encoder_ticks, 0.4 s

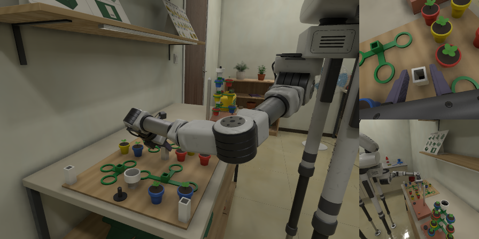R joints -73 78 95 96 59 79 84, 686 62 66, -14 -68 -72, -98 20 0, 40. Torso joints 638. Base. Camera 329 758 434, 37 -88 -30, -92 -39 1
1217,2931,3130,3136,2720,2950,3002,40,638,0,0,2048

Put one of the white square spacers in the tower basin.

1217,2922,3139,3130,2730,2944,3010,40,638,0,0,2048
